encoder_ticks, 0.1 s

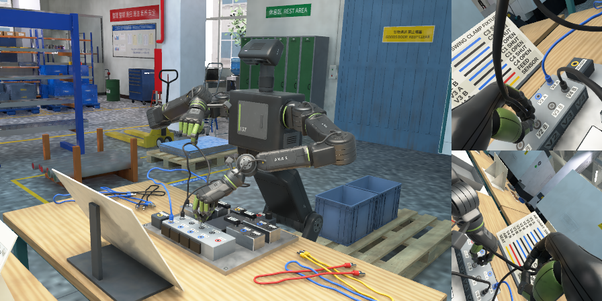R joints 80 19 -65 115 45 -81 47, 470 64 306, 29 13 -95, 73 61 31, 0, tips 17 34 107, 19 50 108, 7 45 63, -10 43 56, -22 42 51. L joints 75 58 -93 107 52 -36 44, 523 181 98, 9 -17 -98, -91 39 -15, 1, tips 15 -41 123, 25 -62 126, 6 -52 123, -10 -43 56, -22 -41 51. Torso joints 452. Base. Camera 1358 1113 612, -69 -69 -23, -71 70 3
2962,2269,1304,3360,2562,1131,2586,0,17,34,107,19,50,108,7,45,63,-10,43,56,-22,42,51,2904,2705,990,3269,2645,1637,2552,1,15,-41,123,25,-62,126,6,-52,123,-10,-43,56,-22,-41,51,452,0,0,2048

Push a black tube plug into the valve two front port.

2962,2269,1304,3360,2562,1132,2586,0,18,42,103,21,42,103,7,45,63,-10,43,56,-21,41,51,2898,2715,991,3273,2642,1649,2551,0,16,-50,120,22,-49,121,7,-56,125,-10,-43,56,-21,-41,52,452,0,0,2048
